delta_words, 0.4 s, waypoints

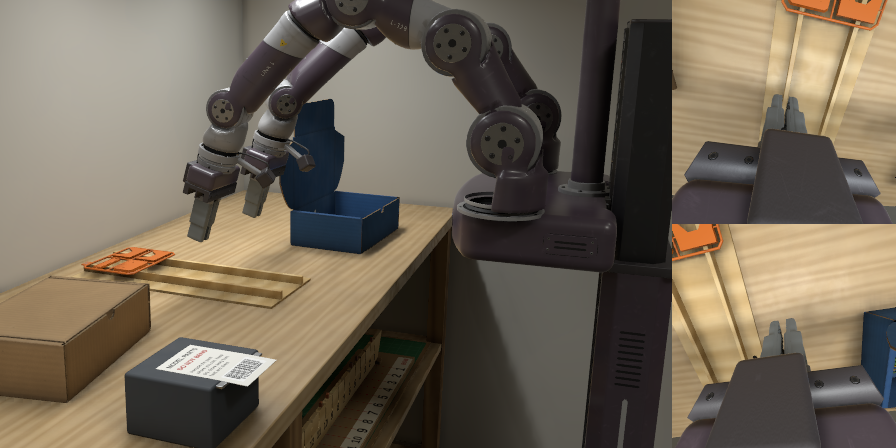R -155 339 1514, -27 96 10, 36 0 93, 7. L -227 339 1324, -26 96 10, 35 0 94, 7. Base. Camera 447, 0 23 97, 100 -2 0

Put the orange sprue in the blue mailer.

R left 116 down 8 near 7 tipaway 4 ccw 1 tipleft 13 open 1 L left 115 down 8 near 9 tipaway 4 tipleft 13 open 2 B500500500
